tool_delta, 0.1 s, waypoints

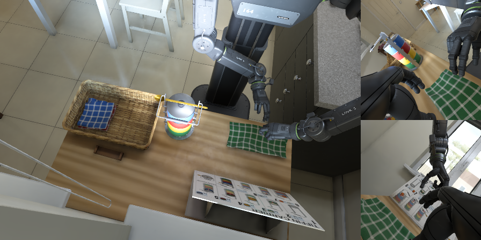R 412 973 481, 4 74 -67, 4 -67 -74, 73, tips 12 -4 104, 20 82 105, 6 82 105, -8 33 55, -18 33 50. L 405 909 361, -2 100 1, 94 3 -35, 45, tips 13 -10 104, 20 -68 105, 5 -68 105, -8 -34 55, -18 -32 50. Base. Camera 1069, 4 91 42, 100 -4 0

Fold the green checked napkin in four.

R500486516500500500500t500500500i500499500m500499500r500500500l501500499 L501500511500500500501t500499500i500500500m500501500r500500500l500499499 B500500500
